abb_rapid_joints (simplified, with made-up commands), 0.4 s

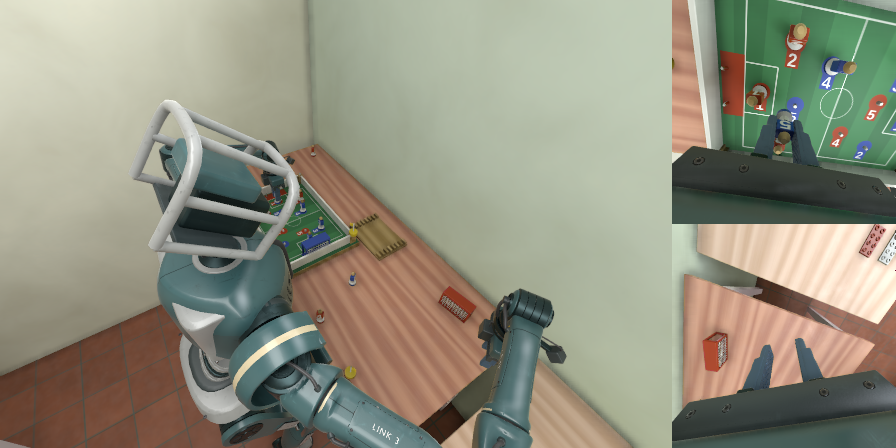R joints 98 67 -90 95 -87 96 -96, 461 -389 208, 1 0 -100, -84 -54 -1, 32. L joints 95 96 -105 107 86 -81 8, 332 498 100, 0 1 -100, -7 -100 0, 21. Torso joints 387. Base. Camera 8 -433 925, 38 58 -72, 84 -54 1
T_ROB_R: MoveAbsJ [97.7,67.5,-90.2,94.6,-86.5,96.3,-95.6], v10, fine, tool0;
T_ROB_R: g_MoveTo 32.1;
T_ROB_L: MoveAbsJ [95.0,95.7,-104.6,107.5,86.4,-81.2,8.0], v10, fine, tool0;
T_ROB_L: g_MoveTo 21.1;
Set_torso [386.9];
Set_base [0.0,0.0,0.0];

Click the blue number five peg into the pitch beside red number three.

T_ROB_L: MoveAbsJ [92.0,92.6,-106.6,108.2,85.0,-76.5,16.0], v100, fine, tool0;
T_ROB_L: g_MoveTo 0.0;
Set_base [0.0,0.1,0.0];
